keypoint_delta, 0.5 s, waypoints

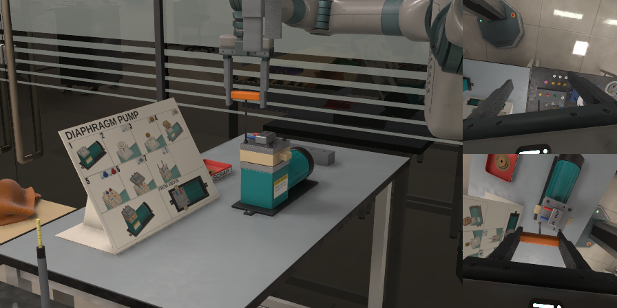R 38 357 1602, 0 100 0, 94 0 -33, 79. L 45 108 904, 0 100 0, -25 0 -97, 128. Base. Camera 640, 0 30 96, 100 0 0

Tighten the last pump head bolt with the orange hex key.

R501496500527500406471500592 L501500499499500501499499501 B500500500
